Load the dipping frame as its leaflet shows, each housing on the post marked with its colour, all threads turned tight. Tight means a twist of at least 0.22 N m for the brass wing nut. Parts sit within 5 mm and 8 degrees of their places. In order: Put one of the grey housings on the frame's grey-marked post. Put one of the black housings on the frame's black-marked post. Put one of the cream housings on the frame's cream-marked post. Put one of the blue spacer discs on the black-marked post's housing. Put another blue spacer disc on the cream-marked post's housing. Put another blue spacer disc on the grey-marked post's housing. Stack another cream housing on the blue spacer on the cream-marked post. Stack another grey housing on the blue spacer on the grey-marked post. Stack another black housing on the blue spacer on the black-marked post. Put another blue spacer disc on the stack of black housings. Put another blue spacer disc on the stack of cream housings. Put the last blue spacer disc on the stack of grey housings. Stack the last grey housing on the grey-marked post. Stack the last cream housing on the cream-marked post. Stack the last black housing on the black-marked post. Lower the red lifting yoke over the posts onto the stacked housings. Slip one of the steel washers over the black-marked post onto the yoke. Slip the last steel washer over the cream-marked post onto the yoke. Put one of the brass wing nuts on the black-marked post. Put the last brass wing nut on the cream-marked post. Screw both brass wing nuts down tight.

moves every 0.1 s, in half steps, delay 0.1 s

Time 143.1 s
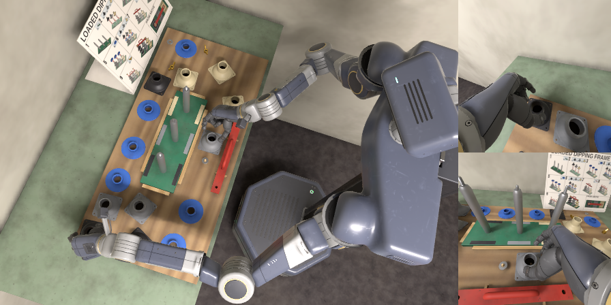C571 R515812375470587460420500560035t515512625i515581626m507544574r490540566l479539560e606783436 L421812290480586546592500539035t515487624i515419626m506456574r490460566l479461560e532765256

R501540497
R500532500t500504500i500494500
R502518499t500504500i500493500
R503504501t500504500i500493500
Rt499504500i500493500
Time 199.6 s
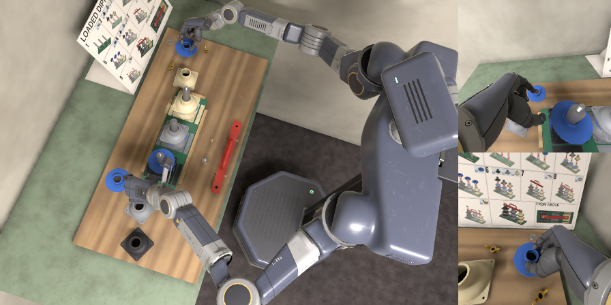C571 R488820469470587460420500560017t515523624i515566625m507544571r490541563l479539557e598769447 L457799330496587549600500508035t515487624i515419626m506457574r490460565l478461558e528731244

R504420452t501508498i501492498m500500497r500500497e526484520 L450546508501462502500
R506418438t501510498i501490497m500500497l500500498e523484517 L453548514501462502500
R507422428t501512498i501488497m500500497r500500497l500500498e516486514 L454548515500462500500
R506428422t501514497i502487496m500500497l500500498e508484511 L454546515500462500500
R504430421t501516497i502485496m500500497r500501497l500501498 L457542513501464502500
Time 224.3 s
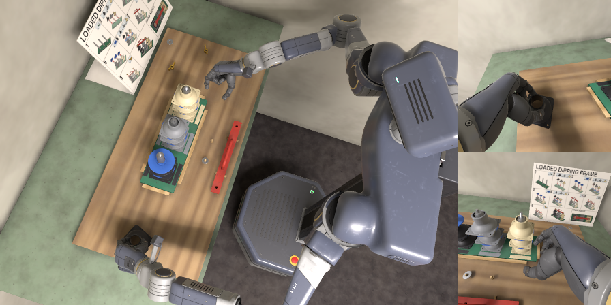C571 R518797405476587457413500549035t515512625i515581626m506544574r490541564l479539559e621765453 L457810284504587550600500492019t515478624i515431625m506457571r490460563l479461557e551749226

R561562452499480498500r500499501 L516406548500486500500m500500497r500500497e481388494
R559562453500480500500 L521406557500486500500m500500497r500499497l500500498e479374507
R557560454500482500500 L521410561502484499500
R547548461500486500500 L521414566502484499500m500500497r500499498l500499498e481404528
R534536471500488500500 L524420571502484499500e487458518
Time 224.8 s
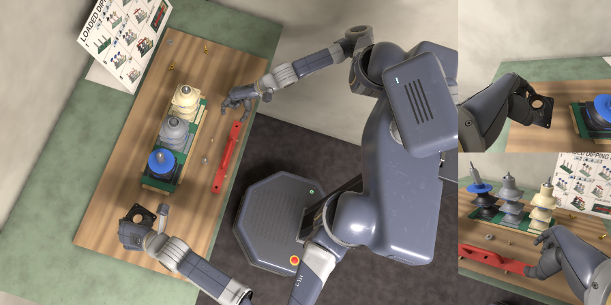C571 R535815391484587453405500532035t515512625i515581626m506544574r490540566l479539560e637771447 L462783300496587549600500507019t515478624i515431625m506457566r490459558l479461553e546712228

R518520483 L526430579502484499500m500499497r500499498e481508512
L524440584500482500500l500499499e466516522
L526456592500482500500e450518538
R503498501 L530470600500484500500m500499499r499499499l500499499e440524550
L532486603502484499500e433516567
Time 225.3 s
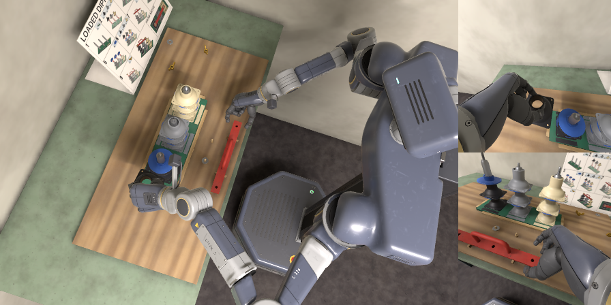C571 R537818389486587452404500529035t515512625i515581626m506544574r490540566l479539560e638771446 L469768325488587548597500523020t515478624i515431625m506455563r490458556l478459551e536715236

L531498601502484499500e434504580
L526500584501488502500e447498575
L521502561501492502500
L512500532500494500500
hold
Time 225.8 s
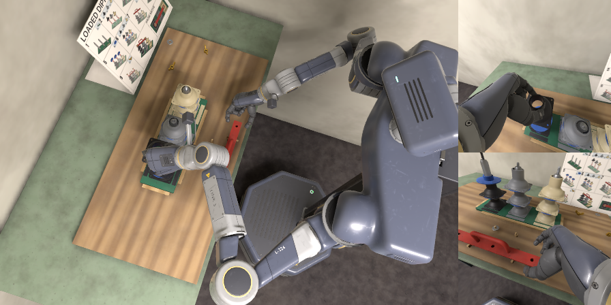C571 R537818389486587452404500529035t515512625i515581626m506544574r490540566l479539560e638771446 L474769345483586547594500533020t515478624i515431625m506455562r490458556l478459551e524716251

hold
hold
R502500499
hold
L502500499
R502502499
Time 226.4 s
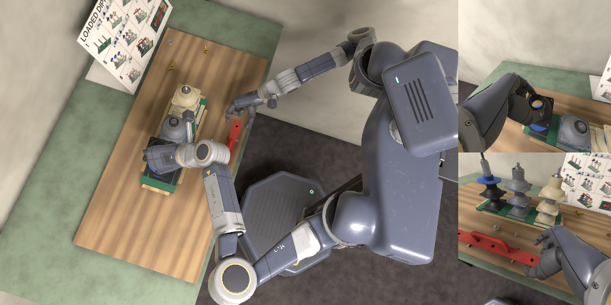C571 R537818389486587452404500529035t515512625i515581626m506544574r490540566l479539560e638771446 L474769345483587547594500533020t515478624i515431625m506455562r490458556l478459551e523716253

L504500498
hold
R502498499
hold
L502512499500504500500
L500534500499508498500
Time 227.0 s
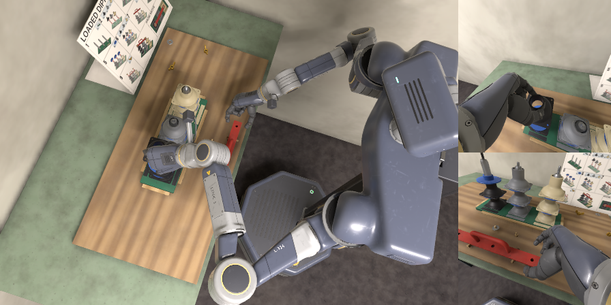C571 R537818389486587452404500529035t515512625i515581626m506544574r490540566l479539560e638771446 L474769345483587547594500533020t515478624i515431625m506455562r490458556l478459551e523716253

L499556498499508498500e496530502
L502570499e496538500
L504566498e495540507
L504548498e496532505
L502532499e497522504
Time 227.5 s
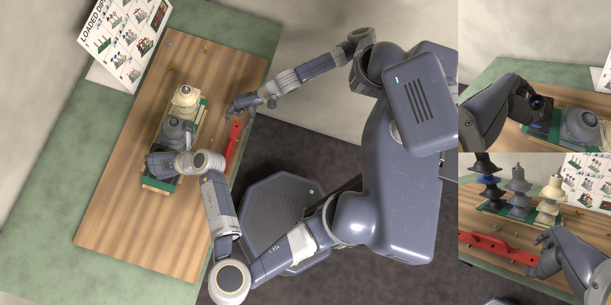C571 R537818389486587452404500529035t515512625i515581626m506544574r490540566l479539560e638771446 L474784345486587547596499529020t515478624i515431625m506455562r490458556l478459551e522725253

L502520499
L504512500
hold
L502500499
hold
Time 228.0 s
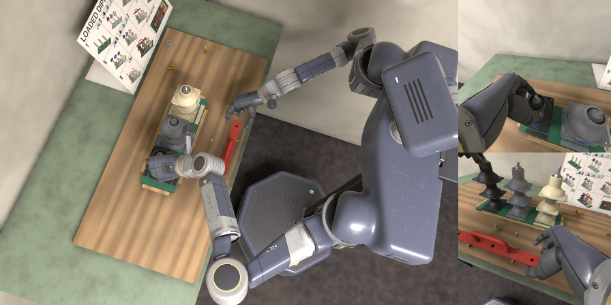C571 R537818389486587452404500529035t515512625i515581626m506544574r490540566l479539560e638771446 L474790345486587547596499529020t515478624i515431625m506455562r490458556l478459551e522728253

hold
Lt501491498i501508498
Lt500501500i500501500
Lt500502500i500499500
Lt500503500i500497500
Lt500503500i500496500
Lt500507500i500491500m500501503r500501502l500501502
Li500491500m500501506r501503503l501503503
Lt500505500m500500507r500501506l500502505
Lm500500506r500500504
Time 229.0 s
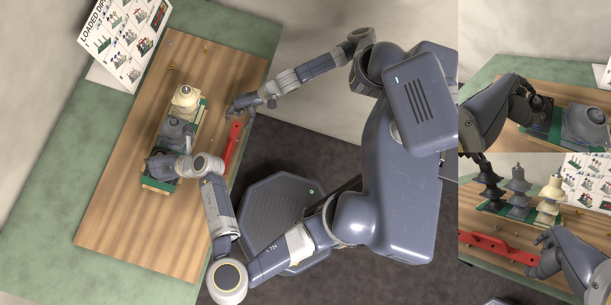C571 R537818389486587452404500529035t515512625i515581626m506544574r490540566l479539560e638771446 L474790345486587547596499529032t515486624i515422625m506456565r490459558l478460553e522728253

Lm500500505r500501503l500500502
Lm500501504r500500502l501500502
Lr500500502
Lm500500502r500500502l501500502
L502498499r500500502l500500502
L504484491500502500500r500500502
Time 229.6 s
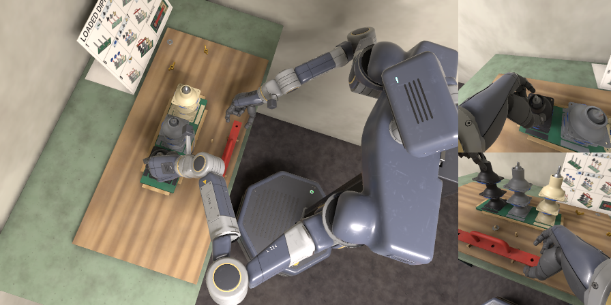C571 R537818389486587452404500529035t515512625i515581626m506544574r490540566l479539560e638771446 L474790345486587547596499529035t515488624i515419625m506456574r490460564l479461558e522728253

L511462478500504500500
L530466466500510500500e526470455
L558492460500520500500e538484444
L575522467501524502500e540506443
L575544479502526499500
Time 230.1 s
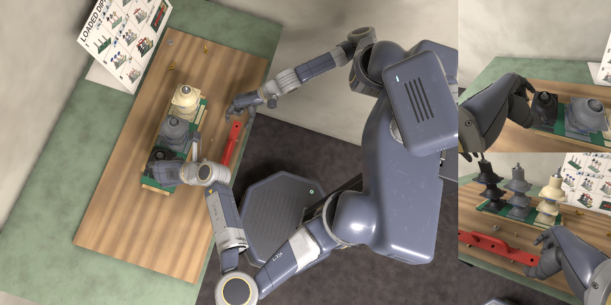C571 R537818389486587452404500529035t515512625i515581626m506544574r490540566l479539560e638771446 L481785338490587548598500521036t515488624i515419625m506456574r490460566l478461559e528724244

L570556488502526499500
L570564490500526500500e531544468
L570564490500526500500e531538472
L570564490500526500500e533540473
L570564490500526500500e534540475
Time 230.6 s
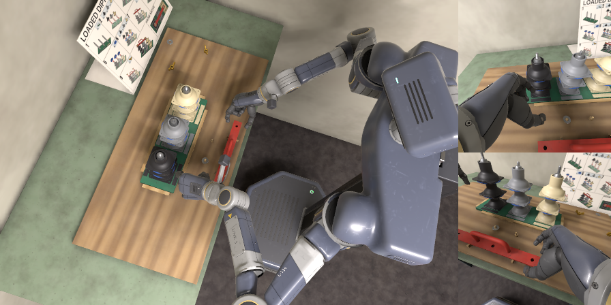C571 R537818389486587452404500529035t515512625i515581626m506544574r490540566l479539560e638771446 L501800334502587550600500496036t515488624i515419625m506456574r490460566l478461559e537734233

L570564490500526500500e534540480
L562556492500522500500e531534481
L548544493500518500500
L531528495500512500500
hold
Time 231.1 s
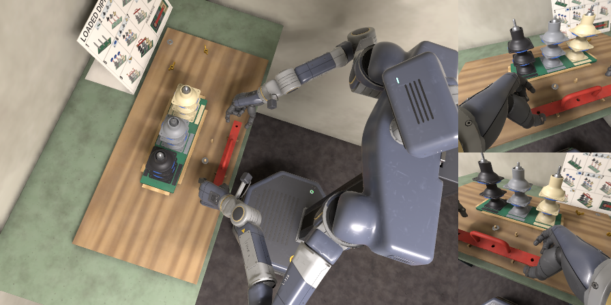C571 R537818389486587452404500529035t515512625i515581626m506544574r490540566l479539560e638771446 L518817332513587548596500474036t515488624i515419625m506456574r490460566l478461559e547745228

L504502500
hold
L502498499
Le507506496
Le526528493
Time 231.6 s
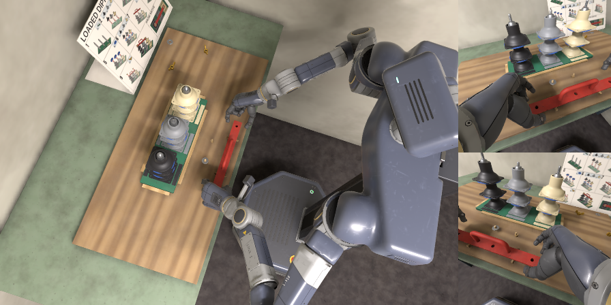C571 R537818389486587452404500529035t515512625i515581626m506544574r490540566l479539560e638771446 L520818332514587548596500472036t515488624i515419625m506456574r490460566l478461559e548746227

L502500499e540544490
Le546550494
Le548552497
Le551554502
Le553556506
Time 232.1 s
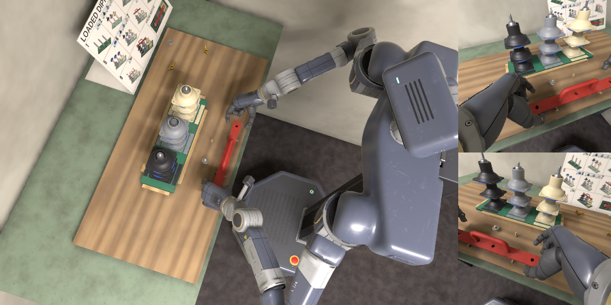C571 R537818389486587452404500529035t515512625i515581626m506544574r490540566l479539560e638771446 L520818332514587548596500472036t515488624i515419625m506456574r490460566l478461559e562760226

R502502499t500504500i500496500 L502502499t500496500i500504500e551552511
R502518499t500505500i500495500 L503518501t500495500i500505500e536540513
R501534497 L503534501t500495500i500505500e519526510
R499536498t500504500i500494500 L502538499t500496500i500505500e511516508
R500530500t500504500i500493500 L502532499t500496500i500505500e508512507
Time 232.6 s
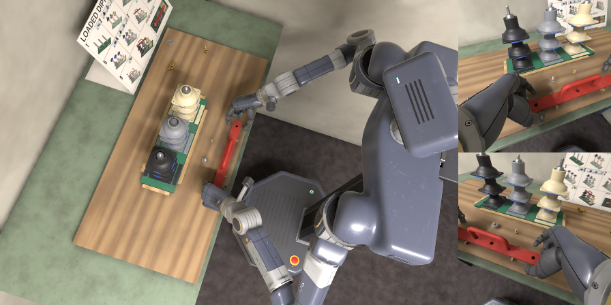C571 R537823389486587452404500529029t515517625i515577626m506544574r490540566l479539560e638773445 L520823332514587548596500472028t515483624i515424625m506456574r490460566l478461559e570769228

R502516499t500504500i500494500 L502518499i500505500e505506504
R504506500t500505500i500493500 Lt500496500i500505500e501502502
Rt500505500i500493500 Lt500496500i500505500
Rt500505500i500493500 Lt500496500i500505500
Rt500505499i500497499 Lt500496500i500505500
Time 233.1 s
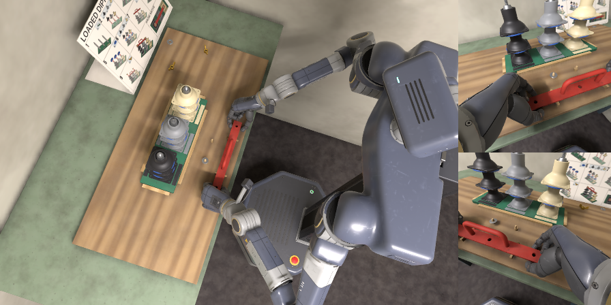C571 R537827389486587452404500529017t515524625i515567626m506544574r490540566l479539560e638774444 L520827332514587548596500472019t515477624i515431625m506456574r490460566l478461559e571771229

Rt500502499i500496499 Lt499496500i501500500
Rt500509498i501488497m500500499r500500499l500500499 Lt499496500i500499500
Rt501517496i503481494m500500497r500500497l501500497 Lt500497499i500505499
Rt502523494i504477492 Lt501489497i501514496m500500497r500499498l501499498
Rt502523493m500500497r500500497l501501497 Lt502482495i503522494r500500497
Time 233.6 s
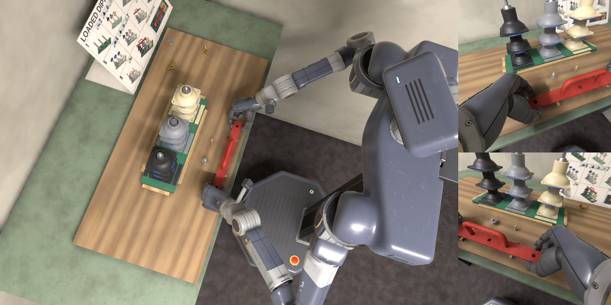C571 R537827389486587452404500529014t515524624i515564626m506544572r490540564l479539558e638774444 L520827332514587548596500472015t515474624i515432625m506456574r490460566l478461559e571771229

Rm500500497r500500497l501501497 Lt502480494i504522493m500500497l501499497
R502496499m500500497 L502496499t502479494m500500497r500500497
R502488499m500500497r500500497l500500498 L502488499m500500497r500500497l500500498
R502474499 L503474501m500500497r500500497l500500498
R502450499m500500497r500501497l500500498 L503452501m500500497r500500497l500500498
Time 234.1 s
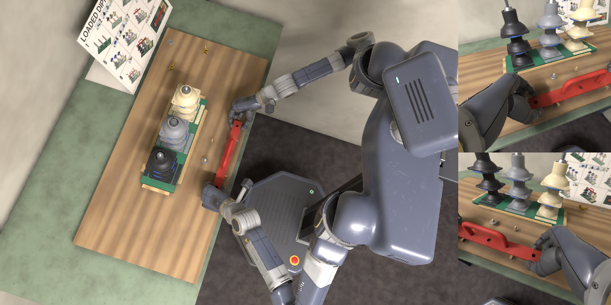C571 R537824389486587453404500529014t515525624i516564626m506544567r490540559l479540554e638773444 L520824332514587548596500472014t515474624i516435625m507456569r490460561l479460555e571770228

R502428499 L503430501
R502414499m500500497l500501498 L502414499m500500497r500499497l500499498
R502408499 L502408499
R502406499m500501498r499501499l500501499e477464533 L502406499i502520493m500500497l500499498
R498408501e468458533 L498406501e459450490
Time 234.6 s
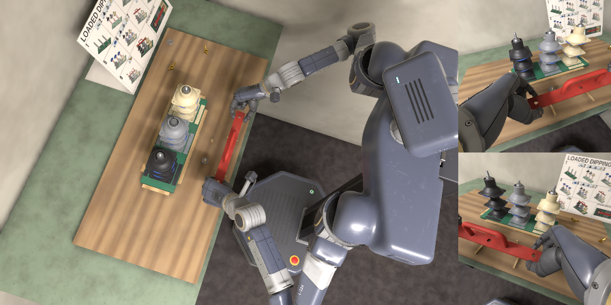C571 R537801389486587453404500529014t515525624i516564626m506544564r490541557l478541551e634766451 L520801332514587548596500472014t515474624i516435625m507456565r490459557l478459552e564761225

R488410504e458458531 L488410504m500499498r499499499l500499499e450446495
R477414508r500502499l500501500e450456529 L476414506e446446501
R457426513e440456527 L456426512e442450510
R440440518e433458519 L440440518r500498499e436456520
R425460521e434468512 L426460523e440468527
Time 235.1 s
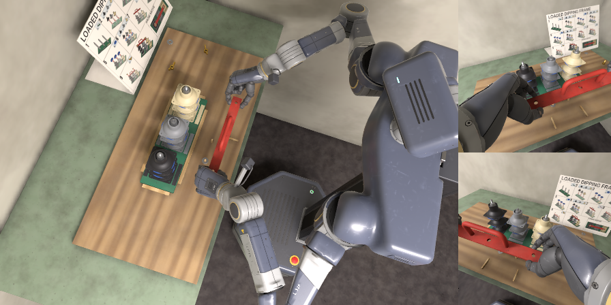C571 R529781391486587453404500529014t515525624i516564626m506545563r490543556l478542551e623756457 L512781334514587548596500472014t515474624i515435625m507455563r490458556l478458551e552749226

R418478525e437478504 L418480525e447480532
R416494526e440486498 L416494524e452490537
R416502526e441492495 L416500524e455494539
R416504526e441494491 L416504526e456496541
R418504525e443492487 L418504525e457498543
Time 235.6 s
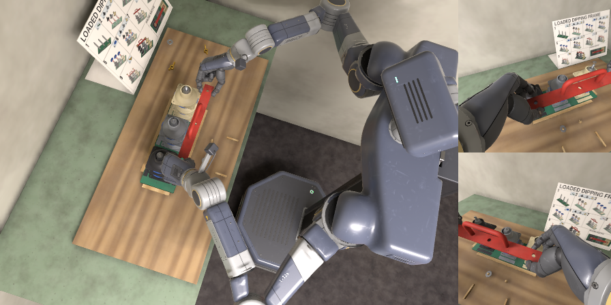C571 R503778399487587452404501529014t515525624i516564626m506545563r490543556l478542551e601749458 L486779342515587548596499472014t515474624i515435625m507455563r490457556l478458551e535743237

R432504520t503522494e452494487 L432502520e466498538
R449502515e462496488 L451502514e476498531
R475500509e481498494 L476500506
L496496502
hold
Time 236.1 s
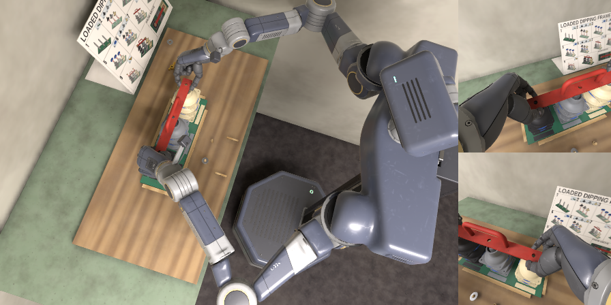C571 R491779403486587452404501529014t515525624i516564626m506545563r490543556l478542551e593748455 L474779346514587548596500472014t515474624i515435625m507455563r490457556l478458551e530742244

hold
hold
hold
R501502497499500498500 L501504497499500498500
R501506497498500496500 L501506497498500496500
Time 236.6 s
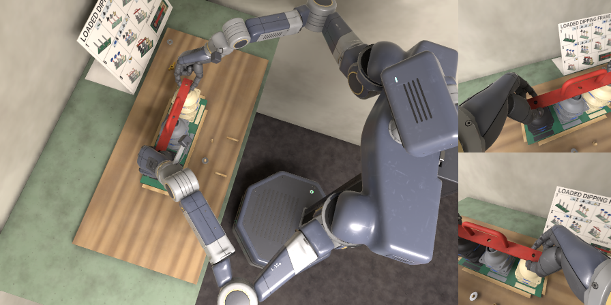C571 R491780403486587452404501529014t515525624i516564626m506545563r490543556l478542551e593748455 L474780346515587548596499472014t515474624i515435625m507455563r490457556l478458551e530742244

R502506499 L502506499
R503506501 L502504499
R503506501 L504506498
R502506499 L504506498
R504504498 L504504498
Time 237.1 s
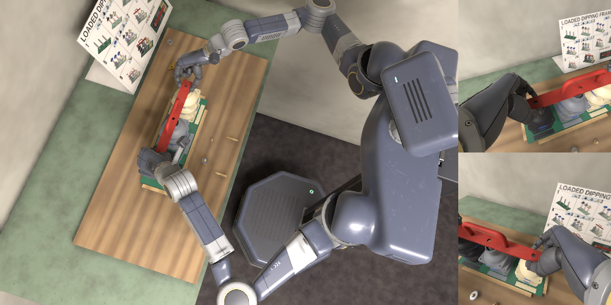C571 R490782403487587452404502529014t516525624i516564626m506545563r490543556l478542551e593749455 L474782345515587547596498472014t515474624i515435625m507455563r490457556l478458551e530744244

L502500499
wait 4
L504496498
R504494498
L504496500
hold
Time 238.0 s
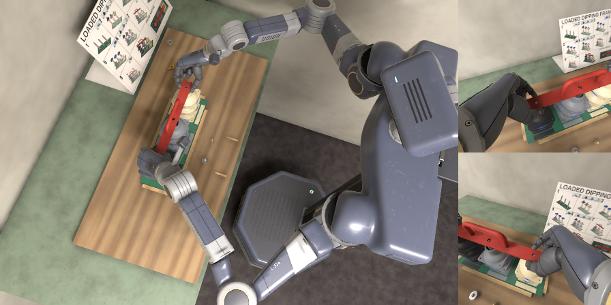C571 R491782402487587452404502529014t516525624i516564626m506545563r490543556l478542551e593749455 L474782345515587547596498472014t515474624i515435625m507455563r490457556l478458551e530744244

Rt504523493
hold
R502500499 L504500498
R502508499498500501500 L504506498
R504514498 L504510500t501479493
R504514498499498503500 L504512500499500503500
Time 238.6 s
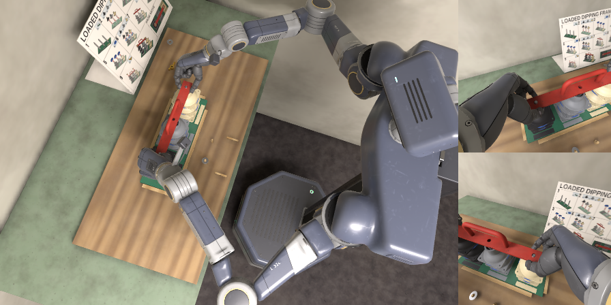C571 R491784403487586451404502529014t516525624i516564626m506545563r490543556l478542551e593750455 L474784345515587547596498472014t515474624i515435625m507455563r490457556l478458551e530744244

R504510498 L504508500
hold
L502498499
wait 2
Lt501482496i503517495
Lt501492499i501504500m500500502r500500501
Lt500513503i499484503m500500504r500501502l501501501
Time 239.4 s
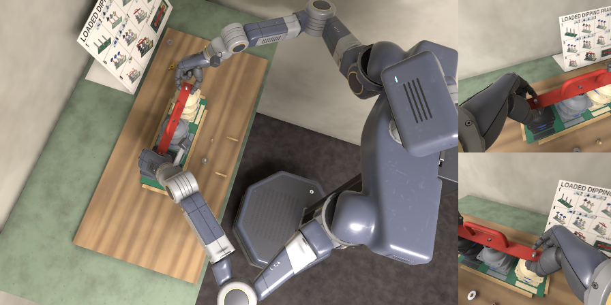C571 R491786402487586451404501528014t516525624i516564626m506545563r490543556l478542551e594752454 L474785346514587547596499472015t514474624i515434626m507455563r490457556l478458551e530746244

L504498500t500530501i499468500m500501504r500502505l500501501
Lt499536498i499468498m500501508r500502507l501503504
Lt501526496i501477496m499500506r500501504l500501504
Lt501513497i501488497m499500506r500500502l500501504
Lr500500502l500500502
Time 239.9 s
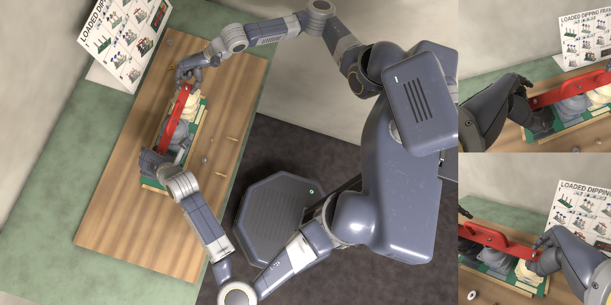C571 R491786403487586451404501528014t516525624i516564626m506545563r490543556l478542551e594752454 L474785346515587547596499472069t515510623i515396624m506456572r490459562l478460556e530746244

Ll500500502
R502498499t502520494i502482494 Lr500500502
Rt501513498i500492499m500500501 Lr500500502l501500502
Rt501496502i499513503m500500502r500499502
Rt500473502i499533500m500499507r500496504l500500502 Lr500501501
Rt499465499i499536497r500498508l501498505 Ll500500501
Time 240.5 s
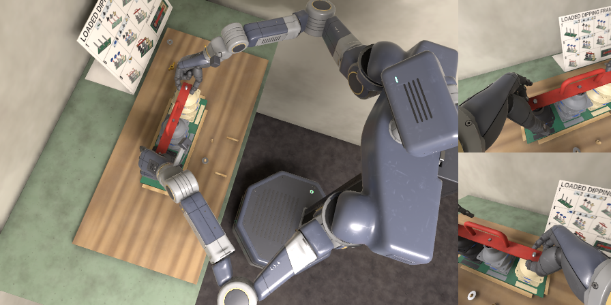C571 R491786402487586451404501528019t516524626i515571628m506545564r490543557l478542551e594752454 L474785346515587547596499472072t515512623i515394624m506456574r490459566l479461559e530746244

R502500499t499470497i501525496r500499504
Rt499484496i501512497m500500505r500500503l500499503
Rm500499505r500500502l500500502
L502498499
Rr500500502l500500502
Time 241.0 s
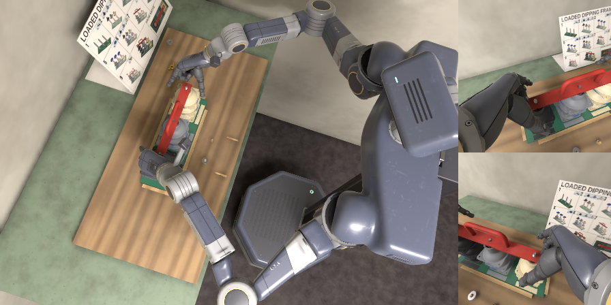C571 R491786402487586451404501528070t515488623i515604624m506543574r490540564l478540557e594752454 L474785346515587547596499472072t515512623i515394624m506456574r490460566l479461560e530746244

R506498499r500500502 L506498499 B502500500
R512498498 L512498496 B505500500
R516500496 L516500496e503496494 B507500501
R520502494500502500500l501499501 L518502495 B510500501
R525500491e514498506 L524500494 B512499501
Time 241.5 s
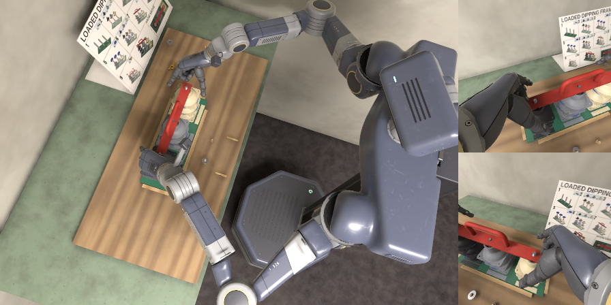C571 R491786402487586451404501528071t515488623i515604624m506543575r490541566l478540558e593753456 L474785345514587547596499472072t515512623i515394624m506456574r490460566l479461560e529745243

R528498492 L528498492 B513499501
R528498494 L528498494 B514499501
R530498493 L530498493500502500500 B514500501
R528500492 L528500492 B513500501
R526500493 L523500492 B512500501
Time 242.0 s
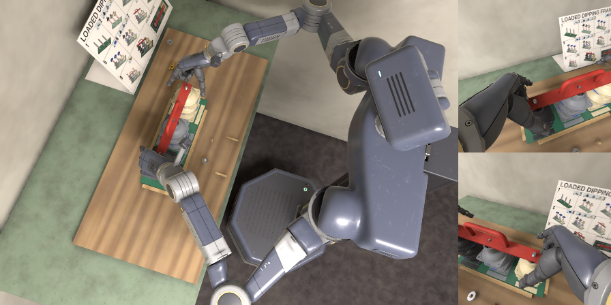C571 R491786402486586451404501528071t515488623i515604624m506543575r490540566l479539559e591754459 L474785346514587547596499472072t515512623i515394624m506456574r490460566l479461560e525747242

R523498492 L521498493 B510499501
R518498495 L519498497 B508499501
R512498498 L512498498e501494497 B505500500
L506498499
L504498498
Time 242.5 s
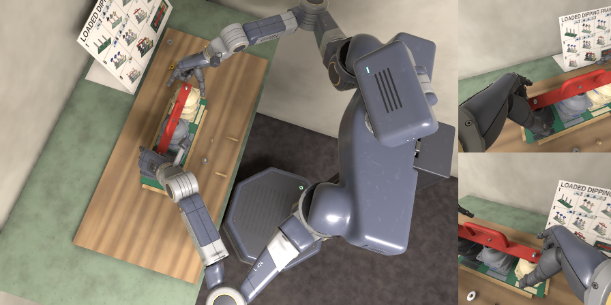C571 R491786403486586451404501528071t515488623i515604624m506543575r490540566l479539559e590755461 L474785346515587547596499472072t515512623i515394624m506456574r490460566l479461560e524746241

hold
hold
hold
hold
hold
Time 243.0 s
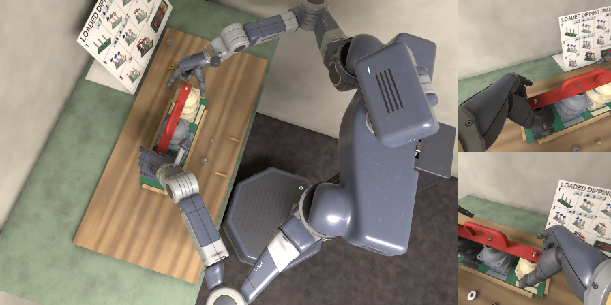C571 R491786403487586451404501528071t515488623i515604624m506543575r490540566l479539559e590755461 L474785346515587547596499472072t515512623i515394624m506456574r490460566l479461560e524746241

R504498498
hold
hold
hold
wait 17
R499482514504502498500t500514502i500492501 L503470501t500487502i500508502
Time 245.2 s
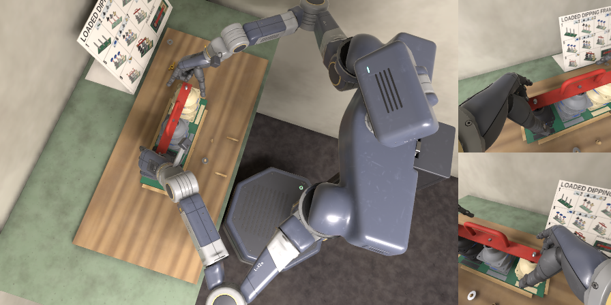C571 R491786402487586451404501528071t515488623i515604624m506543575r490540566l479539559e590755461 L474785346515587547596499472072t515512623i515394624m506456574r490460566l479461560e524746241

R493470533508502498500t500517500i500488501 L508444503496502502500t500484500i500512502
R486494559512504496500t500516497i500488501 L531444508490504503500t500485497i500512501
R482526577513506495500t500511490i500494498e500486504 L559460517485506506500t500490492i500512494e479452511
R481544585515506494500t501512484i500492490e499492503 L573498523481506508500t501488485i500511489e478468518
R482548582517504493500i501490484e496498500 L578536524481506508500t501490486i501512483e476494526
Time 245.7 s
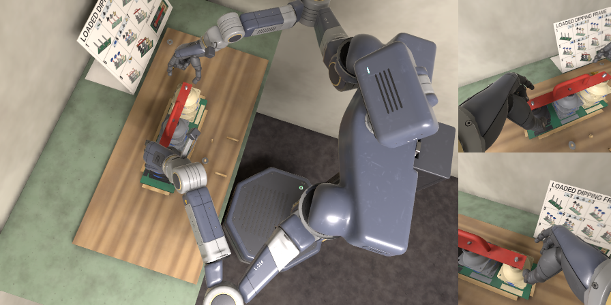C571 R487785415488590459405501531044t515507620i515590626m506543575r490540566l479539559e590750462 L481775347513590541595500469046t515494621i515410624m506456574r490460566l479461560e520738242

R481550580517506493500t501508492i501490484e490500498 L577556522481508508500t501490490i501510488e475510534
R480552578518506495500t500503497i501491491e487500498 L572564521481508508500i501505493e472518542
R480552578518506495500t500504499i500497497e484502495 L567572519481506508500t501493498i500500503e472526549
R480550578516506496500i500497499e480504492 L559578517481506508500t500498500i500503500e472532553
R480550578516506496500t500503499i500497499m500500499e476504492 L548582513481508508500t500498499i501506497m500500499r500500499l500500499e478536552
